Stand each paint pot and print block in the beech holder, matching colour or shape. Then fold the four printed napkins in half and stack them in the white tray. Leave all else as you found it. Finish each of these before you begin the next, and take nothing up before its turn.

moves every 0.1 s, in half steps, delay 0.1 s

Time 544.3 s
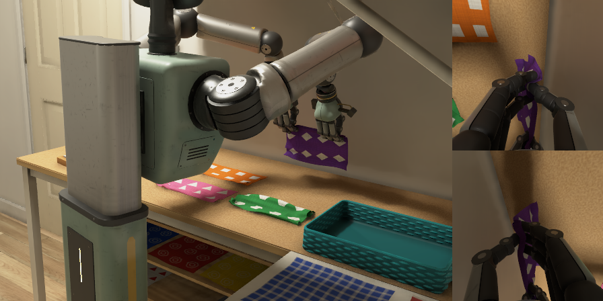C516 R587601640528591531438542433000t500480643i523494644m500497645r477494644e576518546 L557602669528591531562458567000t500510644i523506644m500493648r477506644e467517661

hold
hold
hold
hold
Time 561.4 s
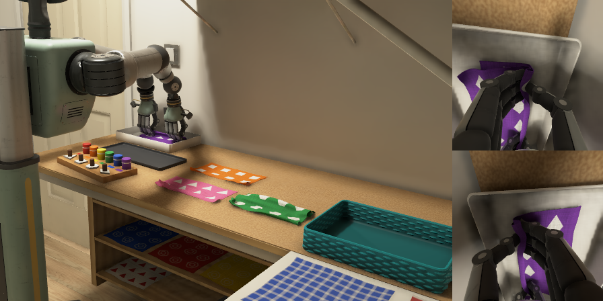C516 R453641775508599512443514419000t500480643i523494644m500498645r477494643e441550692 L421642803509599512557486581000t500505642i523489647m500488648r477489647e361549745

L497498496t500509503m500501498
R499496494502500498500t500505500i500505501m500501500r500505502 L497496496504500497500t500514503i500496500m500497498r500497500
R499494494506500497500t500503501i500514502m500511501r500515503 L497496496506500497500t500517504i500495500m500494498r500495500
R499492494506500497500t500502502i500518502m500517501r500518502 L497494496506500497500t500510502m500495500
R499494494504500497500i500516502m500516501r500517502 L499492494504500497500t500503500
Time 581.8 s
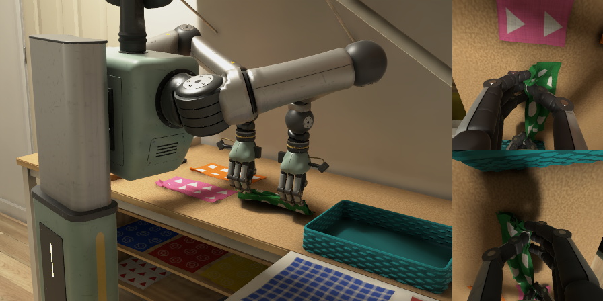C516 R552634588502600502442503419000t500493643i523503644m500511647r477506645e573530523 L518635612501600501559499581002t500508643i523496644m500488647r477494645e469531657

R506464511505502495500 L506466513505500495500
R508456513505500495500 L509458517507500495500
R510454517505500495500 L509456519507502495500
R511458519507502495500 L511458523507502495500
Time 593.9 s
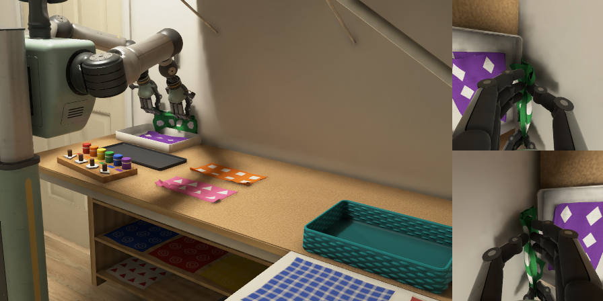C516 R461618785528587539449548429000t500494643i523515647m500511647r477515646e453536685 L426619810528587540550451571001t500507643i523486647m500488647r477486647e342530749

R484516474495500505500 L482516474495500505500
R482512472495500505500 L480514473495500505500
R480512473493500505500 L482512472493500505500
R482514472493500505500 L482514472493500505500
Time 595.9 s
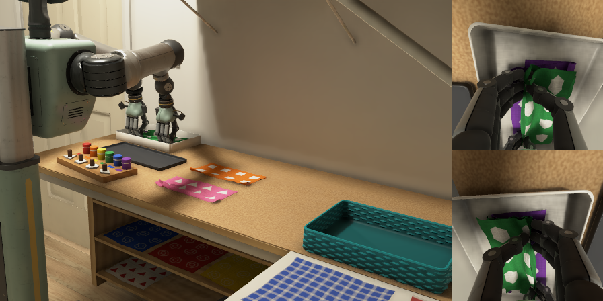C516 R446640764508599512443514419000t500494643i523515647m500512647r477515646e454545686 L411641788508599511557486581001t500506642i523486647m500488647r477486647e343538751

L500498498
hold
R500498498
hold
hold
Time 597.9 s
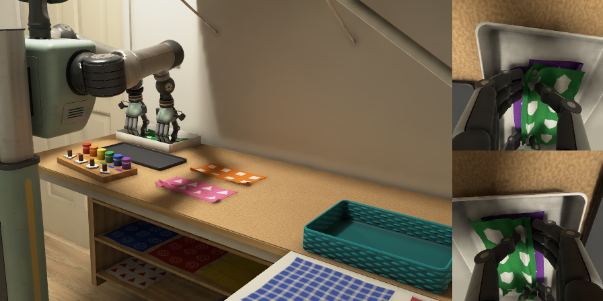C516 R445640762506599509443511419020t500480645i523517647m500518647r477517647e454545686 L411641787506599509557489581021t500521645i523483647m500482647r477483647e345538750

hold
hold
R497494494498500502500 L499494494496500503500
R497488492497500505500 L497488492494500503500
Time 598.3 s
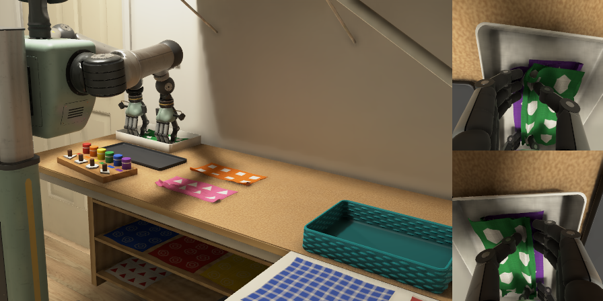C516 R445640762506599508443510419019t500481645i523517647m500518647r477517647e453546686 L411641787506599509557489581018t500519645i523483647m500483647r477483647e345538750

R497482492495500505500 L497484492495500505500
R497478492494500503500 L495478495495500505500
R497476496496500503500 L499476496496500503500
R500476500498500502500 L500476500498500502500
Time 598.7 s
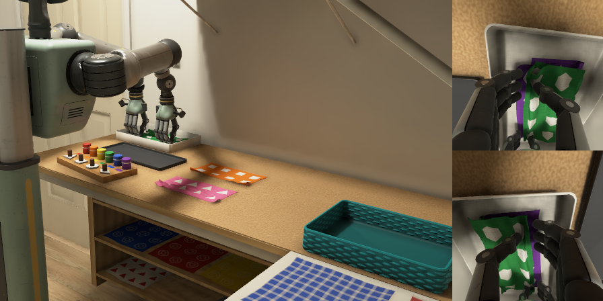C516 R445637761503600504443506418019t500481645i523517647m500518647r477517647e451544687 L410638786503600505558494581018t500519645i523483647m500483647r477483647e347537749

R502478500 L500478500
R502482498498500500500 L500482500498500500500
R502486498 L502486498
R502490498 L500488498
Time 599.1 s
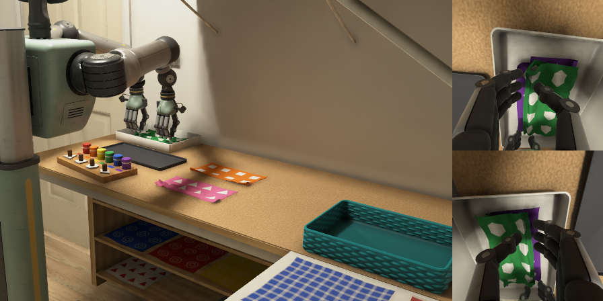C516 R445633762502600503443504418019t500481645i523517647m500518647r477517647e449542687 L410634786503600503558496581018t500519645i523483647m500483647r477483647e347535749

R499494496 L500492498
hold
hold
hold
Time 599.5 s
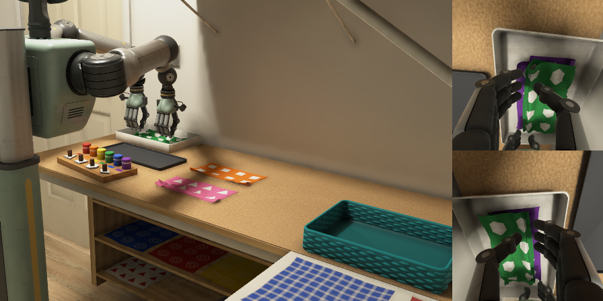C516 R445632762502600503442504418019t500481645i523517647m500518647r477517647e449542687 L411632787503600503558496581018t500519645i523483647m500483647r477483647e347534748

R494480489502500500500t500497500i500502500m500502500r500503500 L494480489504500499500t500503500i500497500m500497500r500497500
R489462477506500497500t500494500i500506500m500506500r500506500 L487462480506500497500t500507500i500493500m500493500r500493500e470468502
R484446462509500495500t500491500i500509500m500509500r500509500e546448469 L480448462507498495500t500510500i500490500m500490500r500490500
R478446447507498495500t500491500i500508500m500508500r500508500e545440461 L476446445507498495500
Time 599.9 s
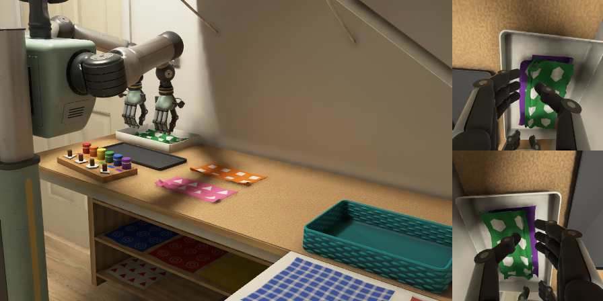C516 R443627759504600505443507418025t500478646i523521647m500521647r477521647e453538685 L409628784504600506558493582026t500523645i523479647m500479647r477479647e344530749

R478462432e545456461 L476462429504498497500
R481482424500496500500e549476461 L478482418500496500500
R485494421498494502500e545480461 L480494416498496502500
R485494421e533470463 L480496416496496503500
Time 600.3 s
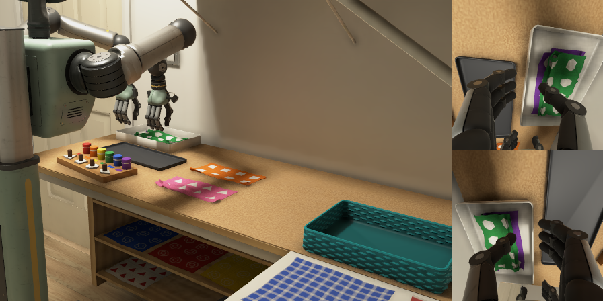C516 R439620745506599508445510417039t500471646i523527647m500527647r477527647e464528676 L404621768506599508555490583039t500529645i523473647m500473647r477473647e333523749

R482492420496496503500e529472463 L479492414496494501500
R480492420496494503500 L478492414498494500500
R482494420 L478494414498496502500
R485494421498496500500 L480494416498496502500
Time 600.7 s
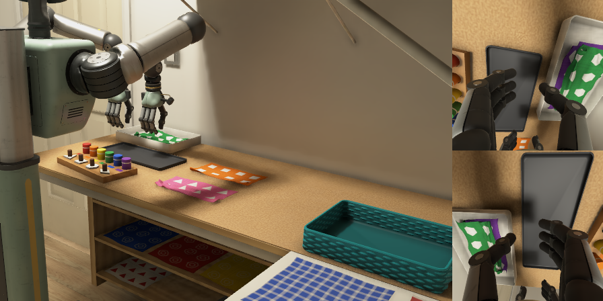C516 R435619727504600507448508415039t500470646i523527647m500527647r477528647e472522667 L400620750505600507552492585039t500529645i523472647m500472647r477472647e328521749

R485494421498494500500 L480494416498496502500
R483492422496494503500 L480494416496496501500e507492495
R483492428496496503500 L481494422496496501500e509490495
R485494436498496500500 L482494430498496502500
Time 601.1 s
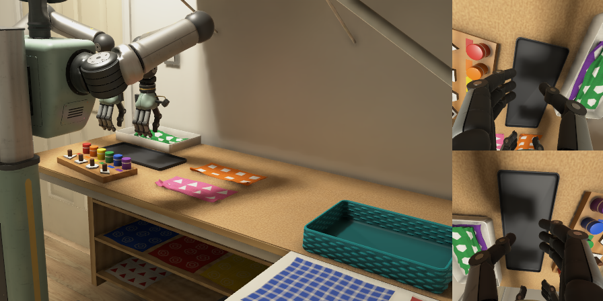C516 R432618710503600506451506413039t500470646i523527647m500527647r477528647e479521659 L396619731504600506549493587039t500529645i523472647m500472647r477472647e328520749

R489496451 L486496447
R493498467498498502500 L491496465498498500500
R496498484 L495498482
hold
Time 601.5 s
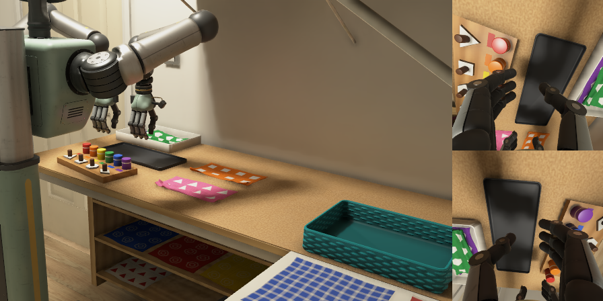C516 R431617701502600505452505412039t500470646i523527647m500527647r477528647e482520654 L393618721503600505548494588039t500529645i523472647m500472647r477472647e331518748

hold
hold
hold
hold
B499497499
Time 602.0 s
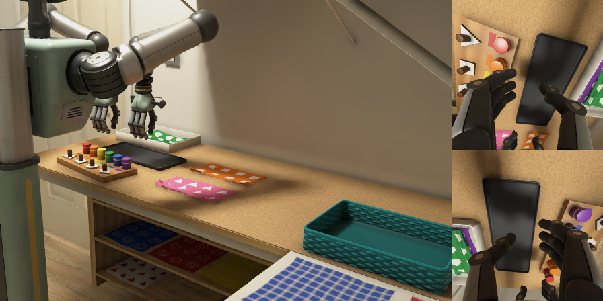C516 R430617701502600505452505412039t500470646i523527647m500527647r477528647e483520654 L393618721503600505548495588039t500529645i523472647m500472647r477472647e331518748

B497490498
B495479495
B492468493
B489459491
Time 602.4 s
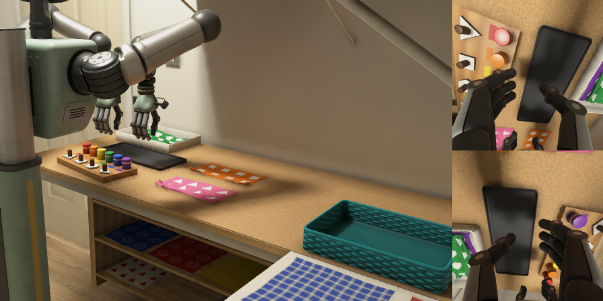C516 R435617696503600504452505413039t500470646i523527647m500527647r477528647e486520650 L398618717503600504548495587039t500529645i523472647m500472647r477472647e335518745

B487451489
B485445487
B483440486
B483438485
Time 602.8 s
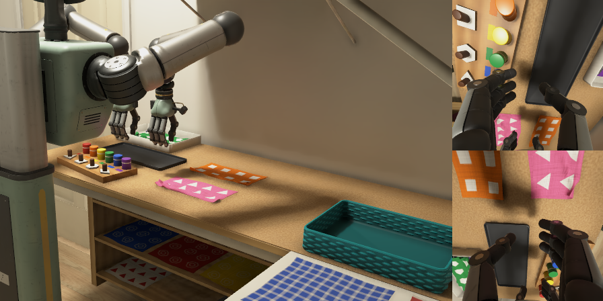C516 R454617676503600504448505414039t500470646i523527647m500527647r477528647e501520630 L418618698503600504552495586039t500529645i523472647m500472647r477472647e354518730

B483437485
B483439485
B483442486
B485447487
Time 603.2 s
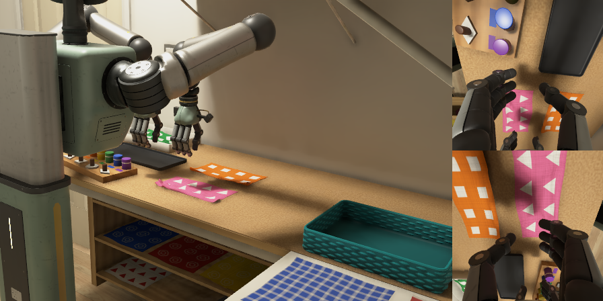C516 R476617650502600504445505417039t500470646i523527647m500527647r477528647e521520602 L441618673503600504555495583039t500529645i523472647m500472647r477472647e378518709

B487453489
B490460491
B492470493
B495480495
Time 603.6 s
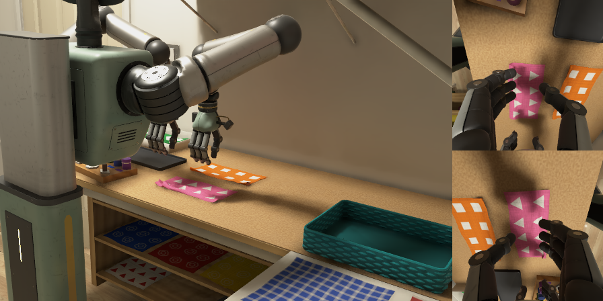C516 R490617631503600505442505419039t500470646i523527647m500527647r477528647e535520580 L456618656503600504558495581039t500529645i523472647m500472647r477472647e395518692

B498492498
hold
hold
hold
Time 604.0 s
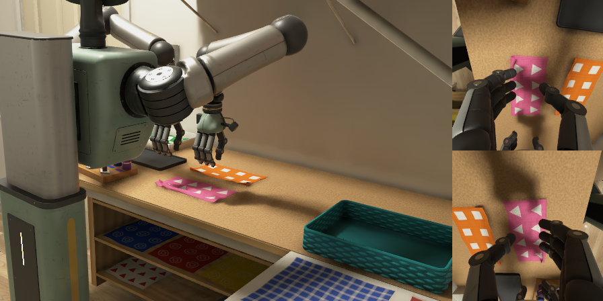C516 R492617628503600504441505419039t500470646i523527647m500527647r477528647e538520575 L458618653503600504558495581039t500529645i523472647m500472647r477472647e400518688

R501498494
hold
hold
hold
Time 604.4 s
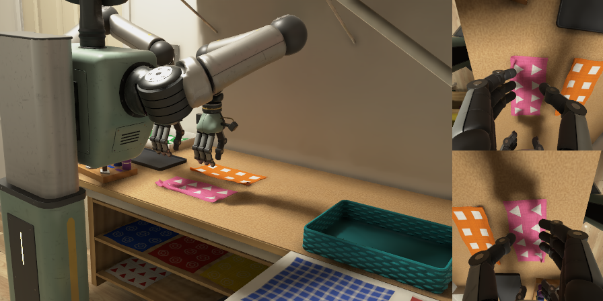C516 R493617628503600504441505419039t500470646i523527647m500527647r477528647e538520575 L458618653503600504559495581039t500529645i523472647m500472647r477472647e400518688

hold
R497508494 L497508494
R494520487 L496520486498500500500
R493532481 L493532481
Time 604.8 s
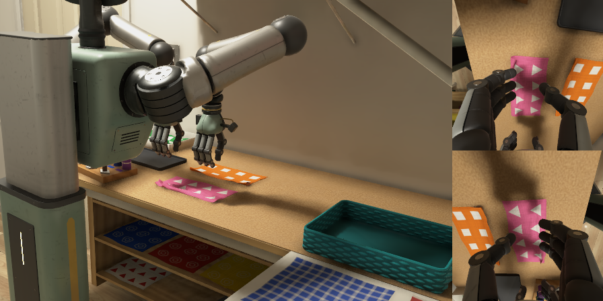C516 R492618627503600504441505419039t500470646i523527647m500527647r477528647e538520575 L458619652503600504558495581039t500529645i523472647m500472647r477472647e400519688

R491540479498500500500 L493540477498500502500
R491544477 L490542475496500503500
R491544479 L491542477
R491542481498500502500 L493542479498502502500
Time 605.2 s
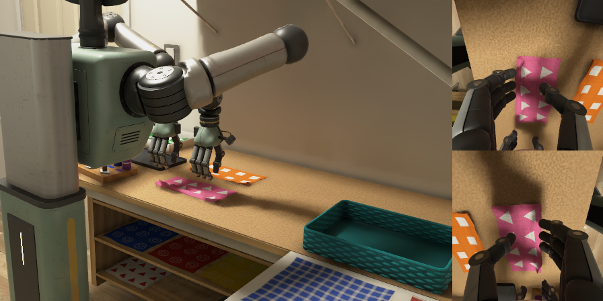C516 R491628623503600503441504419039t500470646i523527647m500527647r477528647e540526577 L457628648502600502558498581039t500529645i523472647m500472647r477472647e404524688

R491544483 L495544482498502502500
R497542490 L497542490
R497540496e498522514 L497538494e510524503
R498528498e497514510 L498528498e508516501
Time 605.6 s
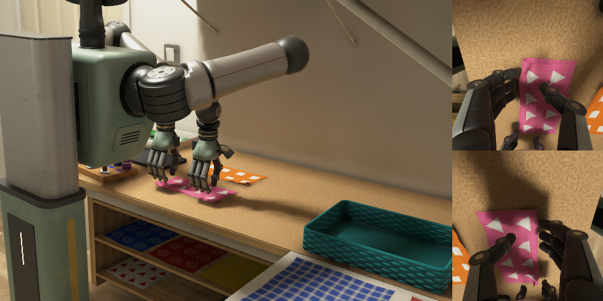C516 R490637620502600502441503419039t500470646i523527647m500527647r477528647e541533578 L456638645500600501559499581039t500529645i523472647m500472647r477472647e409531689

R498518498 L498518498e504512501
R500508498 L498508498
hold
R498498498
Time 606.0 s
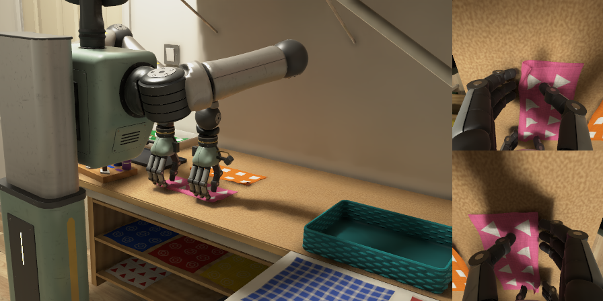C516 R490641620502600502441503419039t500470646i523527647m500527647r477528647e541535580 L456642645501600501559499581039t500529645i523472647m500472647r477472647e410534689

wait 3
R498500500
L498500500
R498498500
hold
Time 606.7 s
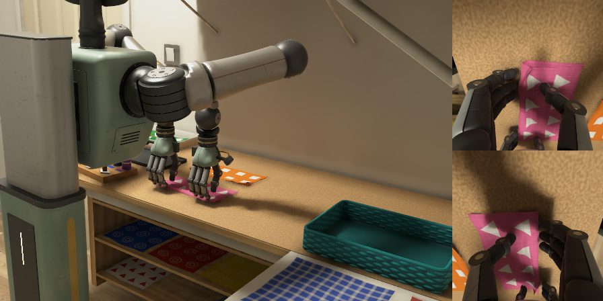C516 R489641621501600502441503419039t500470646i523527647m500527647r477528647e540535580 L456642645501600501559499581039t500529645i523472647m500472647r477472647e410534689

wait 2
R498502498 L500500498
R498504498 L500502498
R500506498 L498506500
R500508500 L498508500
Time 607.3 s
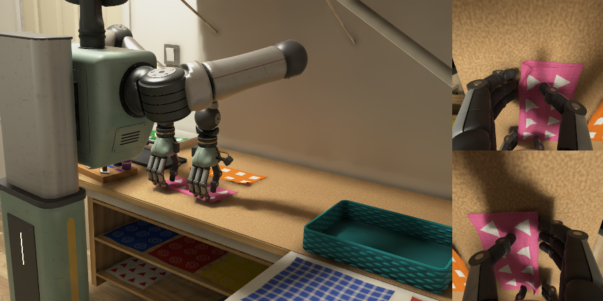C516 R489642621501600502441503419039t500470646i523527647m500527647r477528647e540536580 L456642645501600501559499581039t500529645i523472647m500472647r477472647e410534689

R498508500 L500508498
R498506498 L500508498
R500504498
R500502498 L498502498
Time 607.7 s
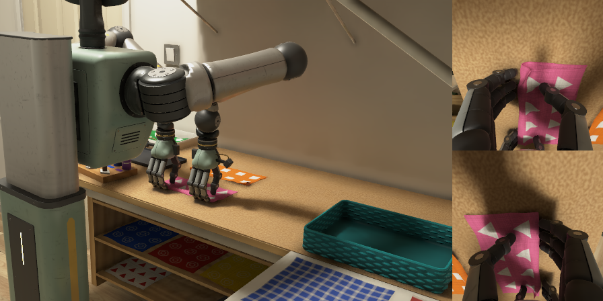C516 R489643621501600502441503419039t500470646i523527647m500527647r477528647e540537581 L456644645500600501559499581039t500529645i523472647m500472647r477472647e411536689

Rt500500499
hold
Ri500501500 Li500499500
hold
Lr500499500
Rm500501500
Rt500501500i500498500m500498500r500498500 Lt500498500i500501500m500502500r500501500
R500500502t500505500i500495500m500495500r500494500 L502500502t500494500i500505500m500505500r500505500
R503500504t500508500i500491500m500491500r500491500 L503500504t500491500i500509500m500509500r500509500
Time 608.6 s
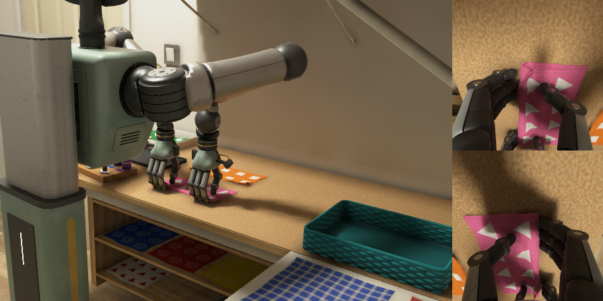C516 R489644621501600502441503419038t500471645i523527647m500527647r477527647e540537581 L456645645501600501559499581038t500529645i523473647m500473647r477473646e411536689

R505502507t500510500i500495500m500495500r500494500 L503500506t500494500i500505500m500505500r500506500
R505502507t500504500i500495500m500495500r500494500 L503502506t500494500i500505500m500505500r500505500
R505502507t500504500i500496500m500496500r500494499 L505502505t500498499i500501500m500501500r500501500
R505502507498500500500t500503500r500493499 L503500506t500494498i500503499m500503499r500503499
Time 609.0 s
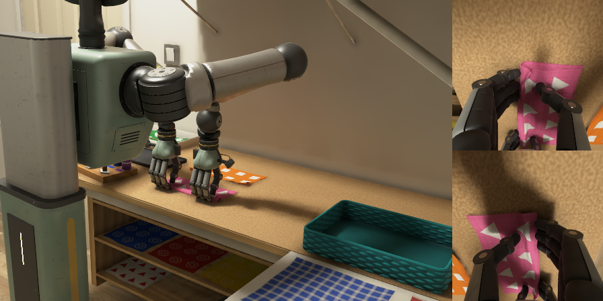C516 R490644622501600502442502419023t500478645i523520647m500520647r477524647e541537581 L457645646501600501559499581024t500522645i523480647m500480647r477480647e411536689

R507502509t500501500i500499500m500499500r500498499 L505500505t500490496i500506498m500506498r500505498
R505502507t500505499i500496499m500497499r500497499 L505502505t500488496i500507498m500507498r500507498
Rt500508497i500493498m500494498r500496498 L502500502
Rt500511496i500492497m500493497r500494498 Lt500493498i500504499m500504499r500504499
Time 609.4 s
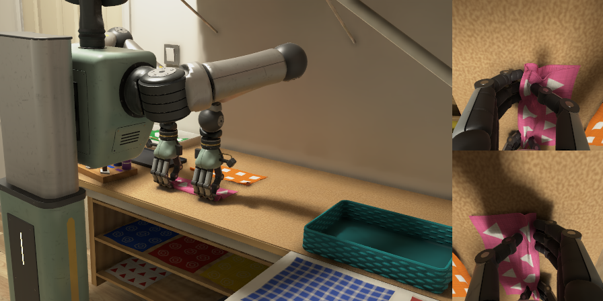C516 R491644623501600501442501419015t500483644i523518646m500516646r477518646e540537581 L458645648500600501559499581009t500512642i523485645m500485645r477485645e410536689

Ri500494498m500495498r500495499 Li500503500m500503500r500503500
Rt500504499i500497500m500497500 Lt500499500
Rt500499501i500500501m500499501r500500501 Lt500502502i500500501m500500501r500500501
Rt500497502m500500501 Lt500504503m500499501
Rt500496502i500501501 Li500499501r500499501
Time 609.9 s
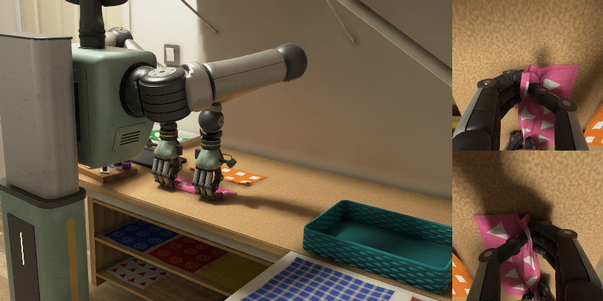C516 R492644624501600501442502419003t500491641i523511645m500511645r477514645e540538581 L458645648501600501559499581004t500509642i523488645m500488645r477488645e410536689

Rm500501501r500501501 Lt500503502
Rt500497502
Rt500497502 Lt500502501
Lt500502501
Lm500499501
Rt500501500i500499500m500498500r500498500 Lt500499500i500502500m500501500r500501500
R500500500t500505498i500496499m500496499r500496499 Lt500495498i500504499m500504499r500504499
Rt500509496i500494498m500494498r500494498 Lt500491496i500506498m500506498r500506498
